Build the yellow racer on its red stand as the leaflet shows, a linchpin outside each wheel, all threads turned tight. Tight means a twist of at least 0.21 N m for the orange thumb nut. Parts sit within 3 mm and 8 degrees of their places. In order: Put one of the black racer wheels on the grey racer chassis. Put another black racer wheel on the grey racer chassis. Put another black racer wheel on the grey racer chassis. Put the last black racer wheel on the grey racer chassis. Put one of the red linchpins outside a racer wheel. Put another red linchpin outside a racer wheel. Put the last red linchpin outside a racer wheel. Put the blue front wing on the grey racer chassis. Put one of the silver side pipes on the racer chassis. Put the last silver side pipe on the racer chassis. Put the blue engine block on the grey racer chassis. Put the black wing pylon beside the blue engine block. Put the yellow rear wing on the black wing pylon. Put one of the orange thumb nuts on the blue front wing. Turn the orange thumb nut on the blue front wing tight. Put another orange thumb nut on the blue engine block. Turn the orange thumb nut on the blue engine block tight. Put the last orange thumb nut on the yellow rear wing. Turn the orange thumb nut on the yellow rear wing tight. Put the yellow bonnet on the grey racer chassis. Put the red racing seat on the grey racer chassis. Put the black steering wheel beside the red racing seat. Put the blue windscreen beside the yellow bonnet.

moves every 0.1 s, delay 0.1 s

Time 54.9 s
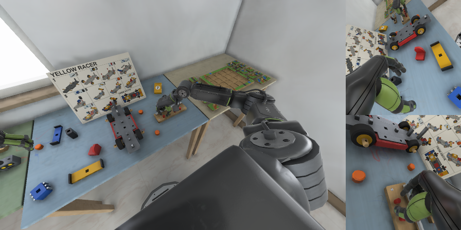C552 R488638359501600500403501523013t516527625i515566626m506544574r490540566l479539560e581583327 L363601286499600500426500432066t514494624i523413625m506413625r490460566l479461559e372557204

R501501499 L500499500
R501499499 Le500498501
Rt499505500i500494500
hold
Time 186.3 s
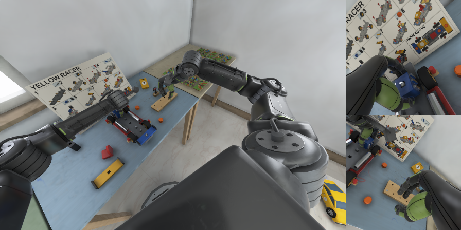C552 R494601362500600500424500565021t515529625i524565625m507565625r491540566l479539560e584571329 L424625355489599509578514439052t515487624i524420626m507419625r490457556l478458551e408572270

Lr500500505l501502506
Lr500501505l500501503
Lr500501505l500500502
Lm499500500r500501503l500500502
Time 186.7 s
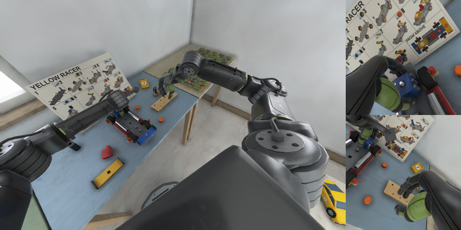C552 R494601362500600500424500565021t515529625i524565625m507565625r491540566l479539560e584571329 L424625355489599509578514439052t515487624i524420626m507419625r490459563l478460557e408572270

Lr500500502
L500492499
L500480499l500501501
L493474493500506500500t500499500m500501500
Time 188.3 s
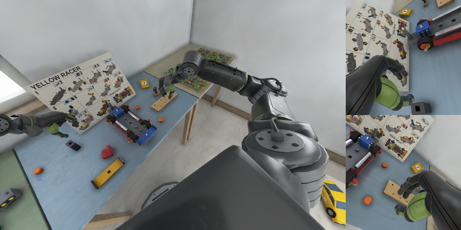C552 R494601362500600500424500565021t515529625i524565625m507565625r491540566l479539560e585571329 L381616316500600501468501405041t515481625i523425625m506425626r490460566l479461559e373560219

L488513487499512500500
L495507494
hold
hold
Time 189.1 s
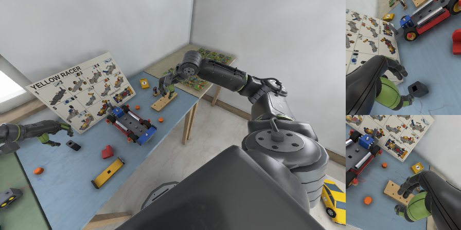C552 R494601362500600500424500565021t515529625i524565625m507565625r491540566l479539560e585571329 L376625312501600499453500412041t515481625i523425625m506425626r490460566l479461559e374564219

L501522499
L501519499
L501514499
L500507499
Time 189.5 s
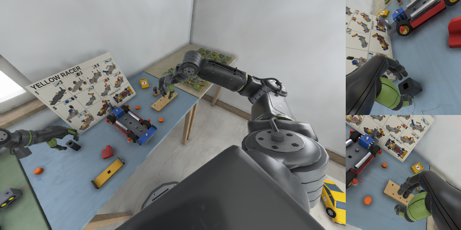C552 R494601362500600500424500565021t515529625i524565625m507565625r491540566l479539560e585571329 L377633311501600499452499412041t515481625i523425625m506425626r490460566l479461559e375569220

L500502499
hold
Lt500494500i500505501m500506500
Li500510501
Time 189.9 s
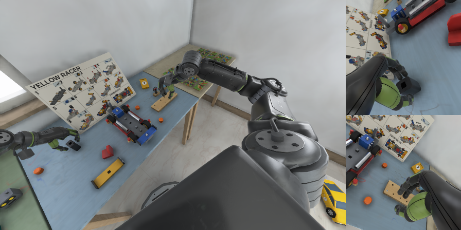C552 R494601362500600500424500565021t515529625i524565625m507565625r491540566l479539560e585571329 L377634311501600499452499412038t515480625i523427626m506427626r490460566l479461559e375569220

Lt500494500i500505500m500506500
Li500503499
Lt500492498i500505498m500504498r500500499
Lt501484495i499510497m500508497r500500497l500500498
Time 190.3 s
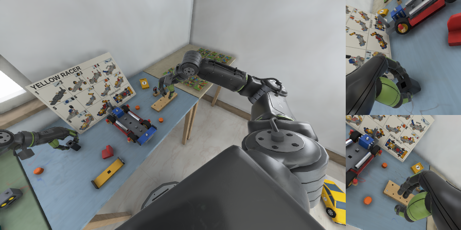C552 R494601362500600500424500565021t515529625i524565625m507565625r491540566l479539560e585571329 L377634311501600499452499412026t515474625i524433625m506433625r490460566l479461559e375569220

Lt502478493i499512497m500510496l501500497
Lr500500497
Lr500500497l501499497
Lt502481494r500500497
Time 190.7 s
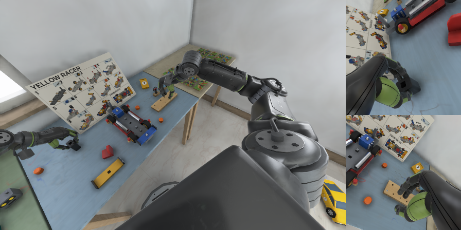C552 R494601362500600500424500565021t515529625i524565625m507565625r491540566l479539560e585571329 L377634311501600499452499412023t515472624i524435625m506434625r490460562l479461556e375569220

Lt502482494i498510497m499508497r500500497l500500498
L501496500t501484496i498509498m499507498r500500497l500500498
L502484501501499500500t501485496m500507498l500500498
L504472506501495500500r500499498l500499498
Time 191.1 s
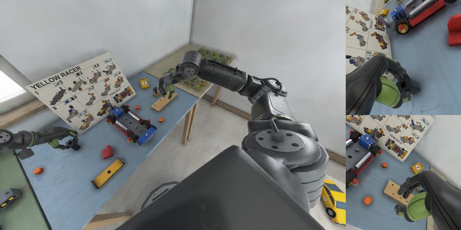C552 R494601362500600500424500565021t515529625i524565625m507565625r491540566l479539560e585571329 L377632312501600499453500412023t515472624i523434626m506434625r490460558l479460553e375568220

L512466519500485500500t502487497i499508498m500506498
L522466533500475499500t501488497i499507498m500505498l500499499
L527469540501471499500t501489497m500504498r499499499l500499499
L527472540501470499500t501490498i500506499m500504499
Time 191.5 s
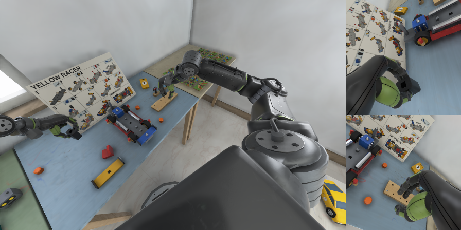C552 R494601362500600500424500565021t515529625i524565625m507565625r491540566l479539560e585571329 L385618324502600500484500401024t515473624i523435625m506434625r490459557l478459552e375560226

L528472541501467499500t501491498m500503499r499499499
L531471545501464499500i499506498r500498499e519489549
L532470547501463499500e528489558
L531471547501463499500t501492498i499505498e537486561
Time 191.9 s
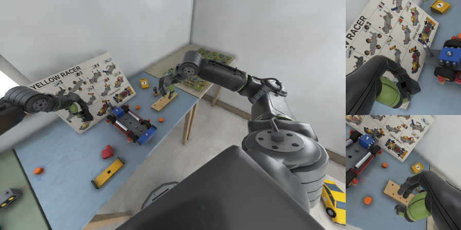C552 R494601362500600500424500565021t515529625i524565625m507565625r491540566l479539560e585571329 L398606344503600501535500406024t515473624i524435625m507434625r490457556l478458551e383554246

L530473545501464499500e546486561
L529477542500466499500t502490498i499506499m499504499e555488557
L523490532500473499500t502487497i499507499m499505499e551493544
L514507518500483499500t502486496i499508498m500505498e536504528
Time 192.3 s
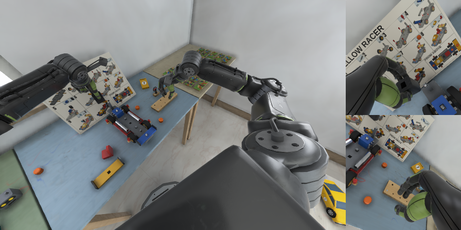C552 R494601362500600500424500565021t515529625i524565625m507565625r491540566l479539560e584571328 L410597362503600503575500434024t516473624i523434626m506434625r490457556l478458551e404549269

L505512507500491500500i499509497m500506498
Lt501488497i499508498
L500501498501499500500t501489497m500505498
hold
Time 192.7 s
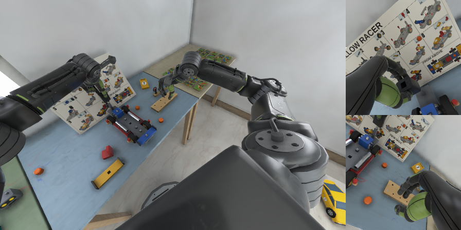C552 R494602362500600500424500565021t515529625i524565625m507565625r491540566l479539560e585571329 L411601365503600504580500440024t516473624i524435626m506434625r490457556l478458551e408551273

Lm500504499
Lt501489498i499507498
L500502499500501500500
L500507498500502501500
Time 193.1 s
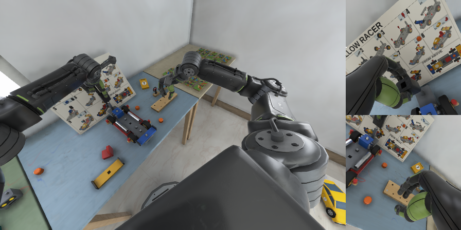C552 R494602362500600500424500565021t515529625i524565625m507565625r491540566l479539560e585571328 L411602365503600504580500440024t516473624i524435626m506434625r490457556l478458551e408552273

L500509498
L500508499t501491498i500506499m500503499
L500508499t501492498i500505498
L500508498t501493499i499505499m500502500r500500501l500500501
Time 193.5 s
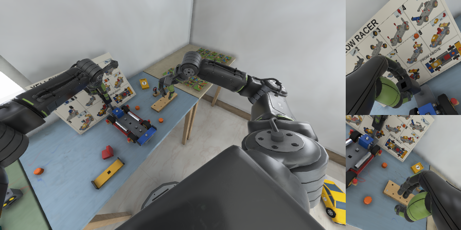C552 R494602362500600500424500565021t515529625i524565625m507565625r491540566l479539560e585571328 L412606365502600504579501439024t516473625i524435626m507434625r490457556l478458551e408554273

L500511498t501494499i499504499r500501502
L499516499l501501502
L500519499
L501519498t501495499i500503499m499501499r500501502
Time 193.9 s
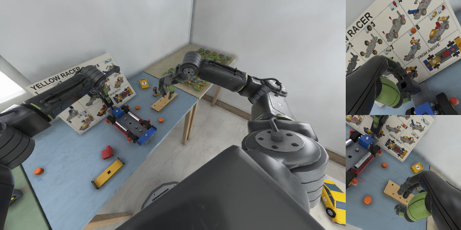C552 R494602362500600500424500565021t515529625i524565625m507565625r491540566l479539560e585571329 L412613365503600504579500439025t516474625i524435626m507434626r490458558l479459553e409558273

L500518498t501496499l500500502
L500519499r500501503l500501502
L500514499t500495499i499504499e504504502
Lt500491498i499505499m500503499r500499500e502502501
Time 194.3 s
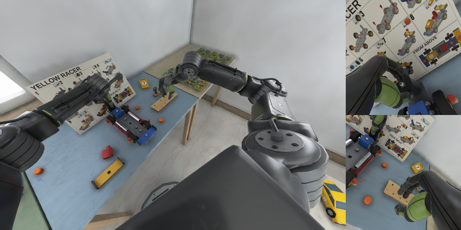C552 R494601362500600500424500565021t515529625i524565625m507565625r491540566l479539560e585571329 L412621365503600504579500439025t516474625i524434625m506434625r490459561l478460555e410561273

L500499498t501489498i499507499m500504499r500499498l500499498
Lt501488497i499507498m500505498r500500497l501499498
Lr500499497l501499498
Lt501491498i499506498m500504499l500499498
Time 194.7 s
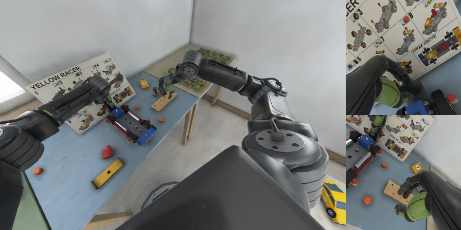C552 R494601362500600500424500565021t515529625i524565625m507565625r491540566l479539560e584571329 L412621365503600504579501439024t516473624i524435625m506434625r490458558l479459553e410562273

Lt501494499i499504499m500502500r500500499
Lt500498500i500501500m500501500r500501501l500500501
Lt500501500i500499500m500499500
Lt500503500i500497500m500497500
Lt500505500i500495500m500495500
hold
Lt500502500i500497500m500498500r500500502l500501502
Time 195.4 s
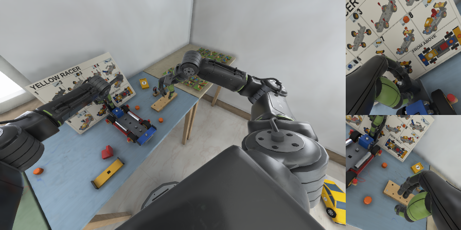C552 R494601362500600500424500565021t515529625i524565625m507565625r491540566l479539560e584571329 L412621365503600504579500439033t515477625i524430626m506430625r490459558l478459553e410562273

Ll500501504
Ll500500503
Lr500500502l500500503
Lt500499500
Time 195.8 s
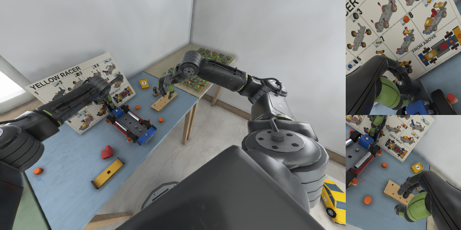C552 R494601362500600500424500565021t515529625i524565625m507565625r491540566l479539560e584571329 L412621365503600504579500439035t515479625i524428626m506428625r490459561l478460557e410562273

Lr500500502
Lr500500502
R498500496t500499500i500501500m499501500 L500496498l501500501
R489503485 L500486499r499500502
R479506473t500497500i500503500m500503500 L498475496501502500500l500501501
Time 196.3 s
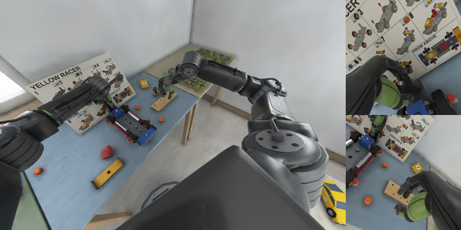C552 R492602359500600500424500565022t515528625i524565625m506565625r491540566l479539560e583572329 L412619365502600504579501439034t516478625i524428626m506428625r490459564l479460559e409560273

R470509462i500503500 L490471485500509500500l500501501e474484483
R464512453t500496500i500505500m500504500 L480473472500516501500r500501501e459484471
R461513450i500503500m500503500 L472480461500523501500e450487456
R461513451500499499500t500495500i500504500m500505500 L468487454499528500500
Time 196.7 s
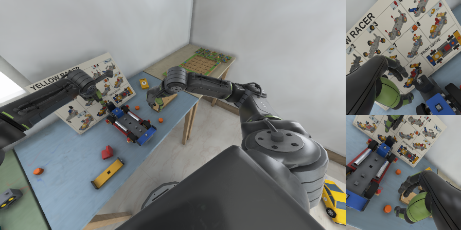C552 R477607341500600500425500566031t515524625i524570625m506570625r491540566l479539560e569580333 L404608354502600504563502423034t516478625i524428626m506428625r490460565l478461560e393554260

R462512451m500503500 L465489450499531500500r500500501
R462513451t500495500i500504500m500504500 L465491448499532500500
R462514452e444518495 L465492447499532501500
R462513452t500496500i500504500m500504500e443515491 L465492448500532501500
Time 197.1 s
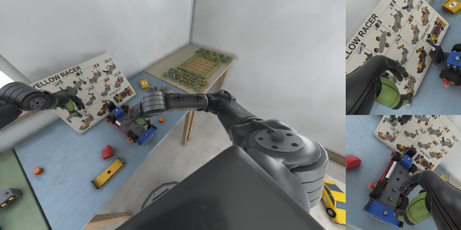C552 R460614320501600500424500565040t515519625i524574625m506574625r491540566l479539560e545590333 L389604332502600502521501402034t516478625i524428626m506428625r490460566l478461560e377553233

R462513452i500503500e443515486 L464492448500532500500
R463513453t500496500i500504500m500504500e445514481 L464492448499532500500
R465513455e450511477 L465491448499532501500
R466513457t500496500i500504500m500504500e454509475 L466491449499532501500
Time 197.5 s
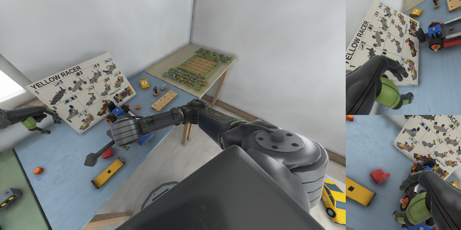C552 R443620299501600500424501565048t515515625i524578625m506579625r491540566l479539560e521596326 L373601310501600501473501404034t516478625i524428626m506428625r490460566l478461560e373554212

R469514460 L467492450499531500500
R473515464500499500500m500502500 L469493452499530500500
R481517474i500501500 L471494454499528501500
R489517485 L474497459499526501500
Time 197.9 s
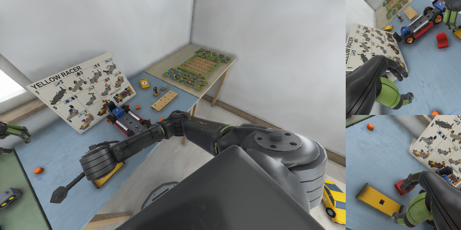C552 R430627284501600500424501565054t514513625i524581625m506581625r491540566l479539560e507599315 L359598289500600501434500425034t516478625i524428626m506428625r490460566l478461560e373555207

R496510494 L482505471499519500500
L490511483499512500500
L496508491
L499502497
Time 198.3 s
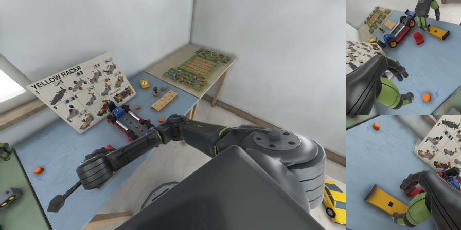C552 R429630282501600500424501565054t514513625i524581625m506581625r491540566l479539560e506600313 L353601280500600500420500440034t516478625i524428626m506428625r490460566l478461560e373556207

hold
hold
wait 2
L502498500
hold
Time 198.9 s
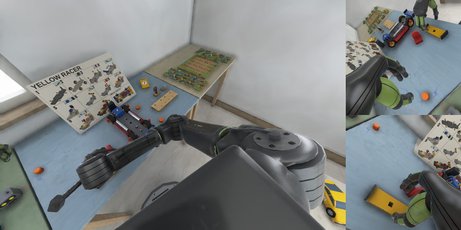C552 R429630282501600500424501565054t514513625i524581625m506581625r491540566l479539560e506600313 L353601280500600500420500440034t516478625i524428626m506428625r490460566l478461560e373556208

L502498500
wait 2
R501509501500500501500
R500520501
R501524501500500501500e507507498
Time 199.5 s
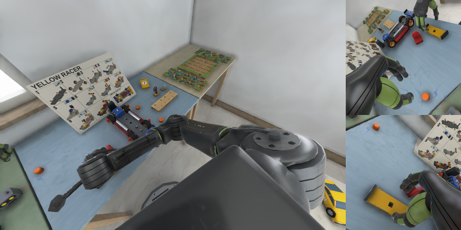C552 R429633283500600500424500565054t514513625i524581625m506581625r491540566l479539560e508602313 L353601281500600500420500440034t516478625i524428626m506428625r490460566l478461560e373556208

R501523500e507506498
R501520500500500501500e505505497
R501515500
R501508499
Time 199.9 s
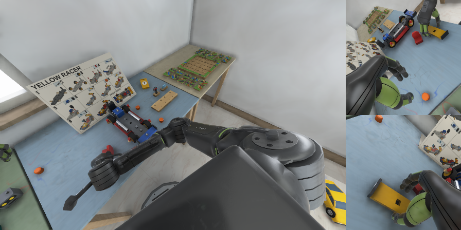C552 R429643283499600501424499565054t514513625i524581625m506581625r491540566l479539560e511605312 L353601281500600500420500440034t516478625i524428626m506428625r490460566l478461560e373556208

Rt501500500
Rt501505500i500495500m500495500
hold
Ri500495500m500495500
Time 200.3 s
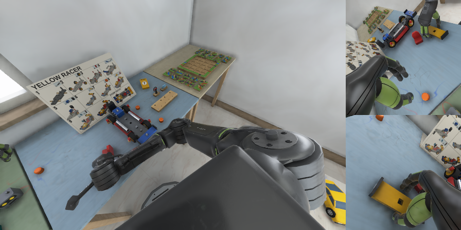C552 R428643283499600500424500564051t513513624i524579625m506579625r491540566l479539560e510605312 L353601281500600500420500440034t516478625i524428626m506428625r490460566l478461560e372556208

Ri500495500m500495500
Rt502505500i500495500m500495500
Rt502501500i500499500m500499500
Rt503516498i499494499m500494498r500500498l500500499
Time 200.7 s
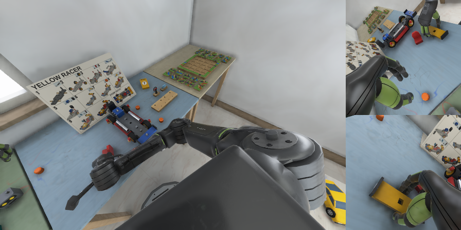C552 R428643283500600500424500564045t513513624i524573625m506573625r491540566l479539560e510605312 L353601281500600500420500440034t516478625i524428626m506428625r490460566l478461560e372556208

Rt504531493i498487497m499487496r500500497l500500497
Rt505541488i498482495m499483494
Rt503530493i499487497m500488496r500500497l501500497
Rt503527493i499487497m500488496r500500497
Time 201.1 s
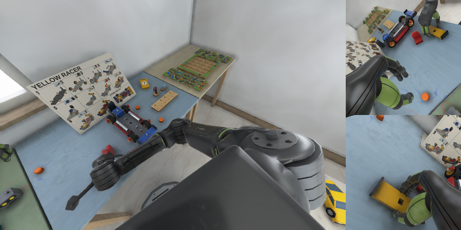C552 R428643283500600500424500564036t514518624i523570625m506570624r491540563l479539557e510605312 L352601281500600500420500440034t516478625i524428626m506428625r490460566l478461560e372556208

Rt502523495i499490498m500490497l501500498
Rt502518496i499492498m499493498r499500497l500500498
Rt501514498i500494499m500495499l500500498
Rt501510499i500496499m500496499r500501497l500500498
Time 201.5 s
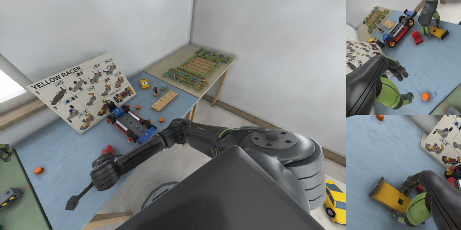C552 R428643283499600500424500564037t514518624i523570625m506570625r490540559l479539554e510605312 L353601281500600500420500440034t516478625i524428626m506428625r490460566l478461560e372556208

R502499501t501508499i500497499m500497499l500501498
R502495501
R502488501t501509499i499495499m500496499r499501499l500501499
R501481500t501512498i499494499m500494498r499501499l500501499
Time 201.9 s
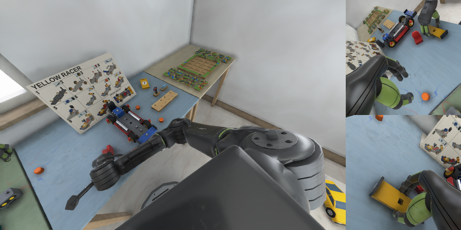C552 R429641283499600500424499565038t514518624i524571625m506571625r490541557l479540552e510604312 L353601281500600500420500440034t516478625i524428626m506428625r490460566l478461560e373556208

R501483499t501514498i499493499m500493498
Rr500502499l500501499
R501497499t501515498
Rt501514498
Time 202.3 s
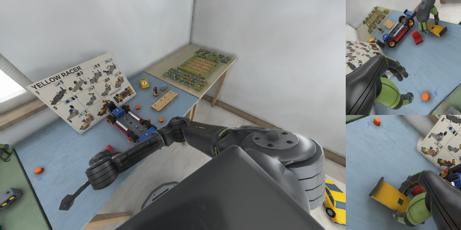C552 R429637283499600500424499565037t514518624i523570625m507570625r490543556l478542551e509603313 L353601280500600500420500440034t516478625i524428626m506428625r490460566l478461560e373556208

hold
R501490501t500512499i500494499m499494499
R501475502t500511499
R498466514e493484511
R493467534t501509499i499496500m500496499e499479519
